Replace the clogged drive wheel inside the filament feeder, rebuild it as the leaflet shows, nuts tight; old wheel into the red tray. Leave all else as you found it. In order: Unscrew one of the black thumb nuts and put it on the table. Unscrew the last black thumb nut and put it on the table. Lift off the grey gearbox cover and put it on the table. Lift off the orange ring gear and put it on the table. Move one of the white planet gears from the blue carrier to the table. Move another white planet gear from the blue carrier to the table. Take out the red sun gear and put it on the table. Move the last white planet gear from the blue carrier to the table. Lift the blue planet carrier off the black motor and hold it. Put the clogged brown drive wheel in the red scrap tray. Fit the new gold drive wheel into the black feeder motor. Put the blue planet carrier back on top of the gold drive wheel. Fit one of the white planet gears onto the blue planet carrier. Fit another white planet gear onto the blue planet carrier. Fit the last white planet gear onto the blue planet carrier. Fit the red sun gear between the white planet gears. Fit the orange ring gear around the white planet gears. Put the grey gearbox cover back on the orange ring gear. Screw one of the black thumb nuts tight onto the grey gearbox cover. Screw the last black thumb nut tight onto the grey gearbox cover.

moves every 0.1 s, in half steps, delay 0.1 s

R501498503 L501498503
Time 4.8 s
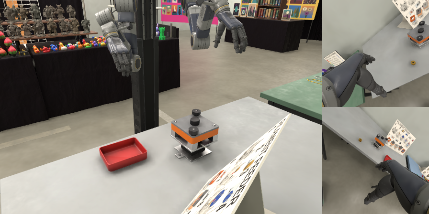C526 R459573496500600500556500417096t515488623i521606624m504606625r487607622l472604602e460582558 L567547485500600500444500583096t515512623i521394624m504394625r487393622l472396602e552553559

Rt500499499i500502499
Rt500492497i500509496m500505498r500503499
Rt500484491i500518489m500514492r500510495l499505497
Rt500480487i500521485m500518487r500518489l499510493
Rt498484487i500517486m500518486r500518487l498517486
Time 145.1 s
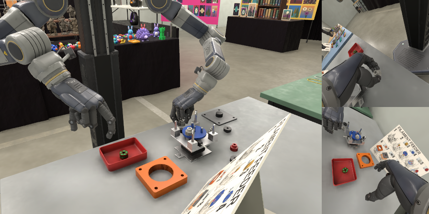C526 R457576375500600500597500477086t515496624i524597626m506598626r490540566l479539560e362544410 L521604442501600500597500523015t515469624i524439625m506438625r490460560l479460554e561541518

L504408472e524464470
L507416456e522464453
L511428440r500499498l500499498e519464435
L517450422e512470419
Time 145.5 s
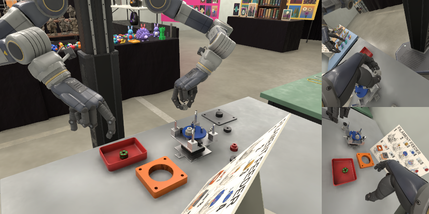C526 R457576375500600500597500477086t515496624i524597626m506598626r490540566l479539560e362544410 L522585434501600500597500523015t515469624i524439625m506438625r490459558l479459552e566533508

L516476415e502480416
L513510429r499498499e493496432
L510536450e487510454
L507542476e488516477
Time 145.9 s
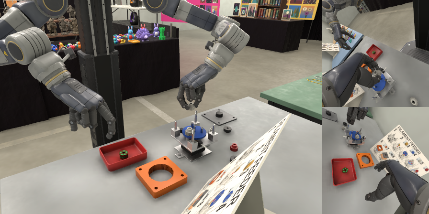C526 R457576375500600500597500477086t515496624i524597626m506598626r490540566l479539560e362544410 L526582417500600500597500523015t515469624i524439625m506438625r490457556l478458551e565532493

L503534495e492512493
L501518503
L499506502
hold
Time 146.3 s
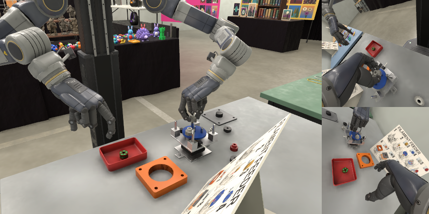C526 R457576375500600500597500477086t515496624i524597626m506598626r490540566l479539560e362544410 L526588415500600500597500523015t515469624i524439625m506438625r490457556l478458551e564533492

hold
hold
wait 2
L501502503496498502500
L502504504495500504500
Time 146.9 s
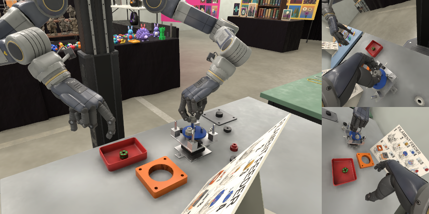C526 R457576375500600500597500477086t515496624i524597626m506598626r490540566l479539560e362544410 L526589414500600499597500523015t515469624i524439625m506438625r490457556l478458551e564534493

L502506504
L499506502
L499508502
L499508502
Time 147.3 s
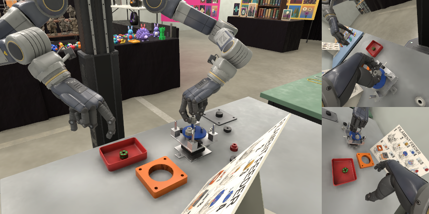C526 R457576375500600500597500477086t515496624i524597626m506598626r490540566l479539560e362544410 L527590415498600498597502523015t515469624i524439625m506438625r490457556l478458551e563535494

L499514502
L499520502
L499516502
L499512502t500491498i499505499m500505498
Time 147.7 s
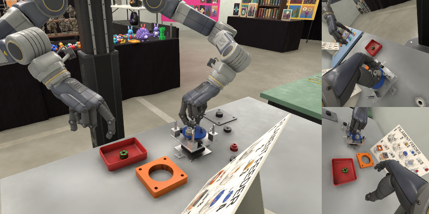C526 R457576375500600500597500477086t515496624i524597626m506598626r490540566l479539560e362544410 L527594415498600498597502523015t515469624i524439625m506438625r490457556l478458551e562537494

Lt500497499i500502499m500502499
L500502504t500501500i500499500m500499500
Lt500502500i500498500m500498500
L499500502t500503500i500496500m500496500
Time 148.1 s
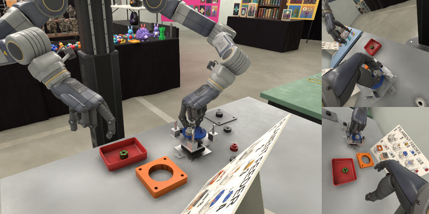C526 R457576375500600500597500477086t515496624i524597626m506598626r490540566l479539560e362544410 L527595415499600498597502523018t515471624i524438625m506437625r490457556l478458551e562538494

Lt500504500i500496500m500496500
Lt500505500i500494500m500493500r500502504l500502504
Li500495500m500495500l500501503
Lr500502507l501502506
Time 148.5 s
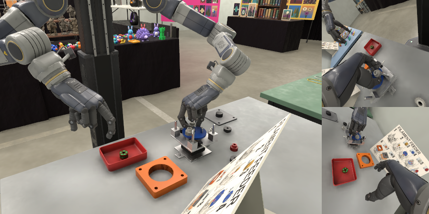C526 R457576375500600500597500477086t515496624i524597626m506598626r490540566l479539560e362544410 L527595415499600498597502523028t515475624i524432625m506431625r490458558l478459553e562538494

Lr500500504l500500503
Rt500496500i499506498m500502499r500500501 Lr500500502l500500503
Rt500485496i499517493m500511496r499500512l500499505 Lr500500502l500500502
Rt498476490i498525487m499518492r497523541l499507530 Lr500500502
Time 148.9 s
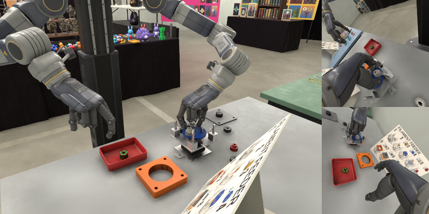C526 R457576375500600500597500477091t515493624i523601625m506599625r490540567l479539560e362544410 L527595415499600498597502523032t515476624i524430625m506430625r490459562l478460557e562538494

Rt500474484i498524485m498526486r496566545l495541545 Lr500500502
Rt498482486i498517488r498587524l489578524 Lr500500502l501500501
Rt499491491m499514490r500562501l491577494
Rt501497496m500507495 Lr500501501
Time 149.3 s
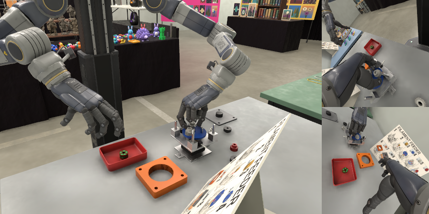C526 R457576375500600500597500477096t513465608i521628609m504625612r487612614l471596604e362544410 L527595415499600498597502523032t515476624i524430625m506430625r490459565l478460559e562538494

Rr501511493l501513489
Rl501504495 L501496503l500501501
Rr500506497l500503497 L501478503
L501460503500496500500
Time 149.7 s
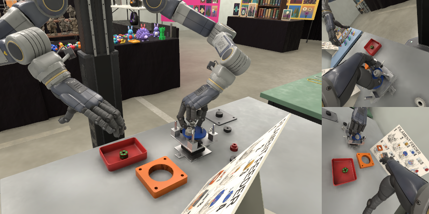C526 R457576375500600500597500477096t515464606i521630607m504630608r488630605l470623585e362544410 L527594415499600498597502523032t515476624i524430625m506430625r490460566l479461560e562537494

L510450503500484500500e515476513
L524452507503472499500
L541468512504464498500
L550484517503464499500
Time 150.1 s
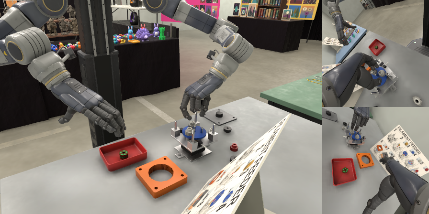C526 R457576375500600500597500477096t515464606i521630607m504631608r488631605l469625583e362544410 L530584415499600499593501537032t515476624i524430625m506430625r490460566l479461560e566533500

L553496523500464500500
L551506531500464500500e500504560
L543514538500464500500
L535520543500464500500
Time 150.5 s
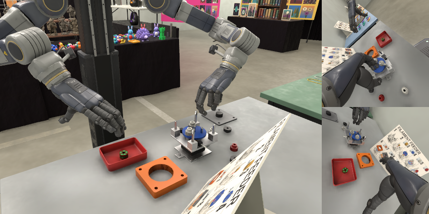C526 R457576375500600500597500477096t515464606i521630607m504631608r488631605l469625583e362544410 L542584421500600500579500562032t515476624i524430625m506430625r490460566l479461560e565534513

L524528546500464500500
L518534545500466500500
L512542539500466500500e475520557
L509550533501464498500
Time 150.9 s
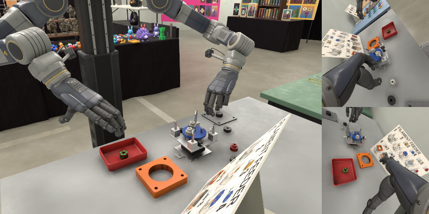C526 R457576375500600500597500477096t515464606i521630607m504631608r488631605l469625583e362544410 L548591430500600500559501581032t515476624i524430625m506430625r490460566l479461560e560539528

L507554525501464498500
L502554517500466500500
L500546512500472500500
L499534506500478500500
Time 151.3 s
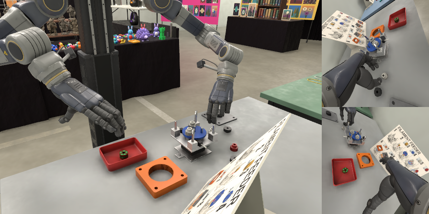C526 R457576375500600500597500477096t515464606i521630607m504631608r488631605l469625583e362544410 L549603435500600500536500593032t515476624i524430625m506430625r490460566l479461560e553545535

L499520502
L499508502498496499500
hold
L499498502
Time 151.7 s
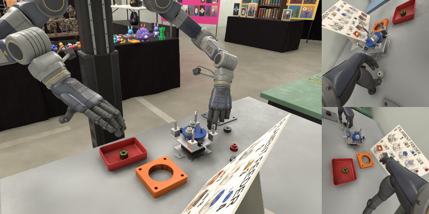C526 R457576375500600500597500477096t515464606i521630607m504631608r488631605l469625583e362544410 L549607435500600499528501596032t515476624i524430625m506430625r490460566l479461560e551547536

hold
hold
hold
L498512499
L498524499503500499500e503502490
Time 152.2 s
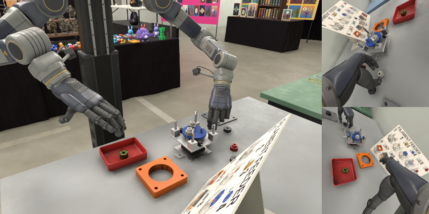C526 R457576375500600500597500477096t515464606i521630607m504631608r488631605l469625583e362544410 L549608435500600499528501596032t515476624i524430625m506430625r490460566l479461560e551548536

L498526499e503504490
L500522500t500496500i500504500m500504500e499506495
L499516502t500495500m500505500
L499508502t500495500i500505500m500505500
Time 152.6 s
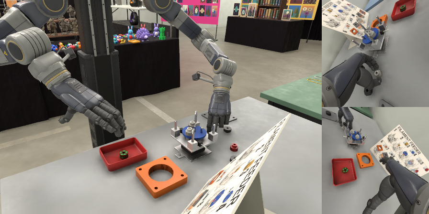C526 R457576375500600500597500477096t515464606i521630607m504631608r488631605l469625583e362544410 L549613435500600501528499596026t515474624i524433625m506433625r490460566l479461560e551549535

Lt500496500i500505500m500505500
Lt500496500i500505500m500505500
Lt500496500i500505500m500505500
Lt500501500i499500500m500505500
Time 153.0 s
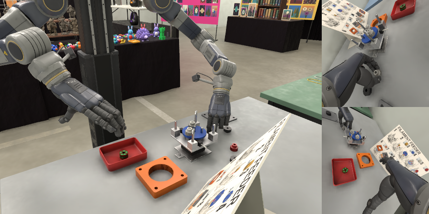C526 R457576375500600500597500477096t515464606i521630607m504631608r488631605l469625583e362544410 L549614435500600501528499596018t515470625i524437626m506438626r490460566l479461560e551549535

Lt500496499i500501499m500501499
Lt501491497i499503498m500503498r500499498l500499498
Lt501488497i500505499r500500497l501500497
L499496502t501491497r500500497l501499497
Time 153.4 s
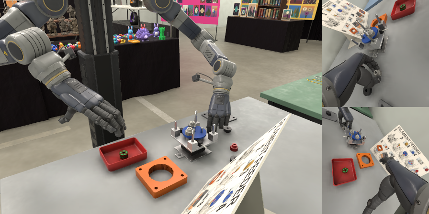C526 R457576375500600500597500477096t515464606i521630607m504631608r488631605l469625583e362544410 L549614435500600501528499596016t515469624i524438625m506438625r490460564l479461558e551549535

L499492502t501492498i499505499m500504498r500500497l501499497
L499480502t501492498r500500497
L498466499r500500497l500500498
L495442493t501491498r500500497l500500498
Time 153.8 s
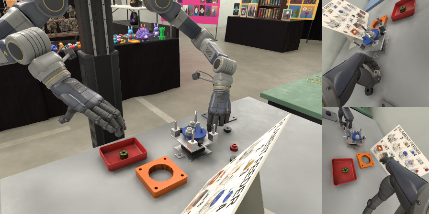C526 R457576375500600500597500477096t515464606i521630607m504631608r488631605l469625583e362544410 L549610435500600501528499596016t515469624i524438625m506439625r490460561l479460555e552547535

L488422481l500500498
L479418465t501490498r500499497l500499498e535470467
L469424445t501490497i499505498l500499498e540472447
L462440430l500499498e534482425
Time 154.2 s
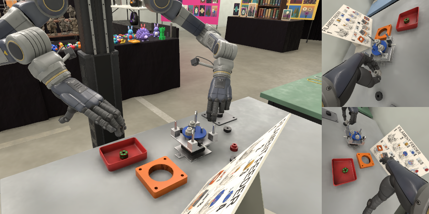C526 R457576375500600500597500477096t515464606i521630607m504631608r488631605l469625583e362544410 L545593427500600501528499596016t515469624i523438625m506439625r490459557l478459552e559542528

L455460421t501489497i499506498m500505498r500499499e526488414
L456478424l500499499e518492416
L461490434r500499499e509496424
L473500455t501488497r499499499
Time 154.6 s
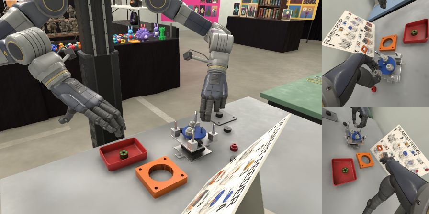C526 R457576375500600500597500477096t515464606i521630607m504631608r488631605l469625583e362544410 L535587410500600501528499596015t515469624i523438625m506439625r490458556l478458551e563540510

L484508475r499499499
L494510490
L498504499r500499500
hold
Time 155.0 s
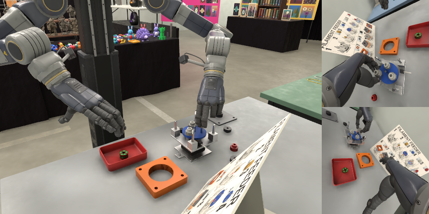C526 R457576375500600500597500477096t515464606i521630607m504631608r488631605l469625583e362544410 L533589406500600501528499596015t515469624i524438625m506438625r490457556l478458551e562540506

hold
L499500502
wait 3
L500500504498500503500
L500504504499500506500
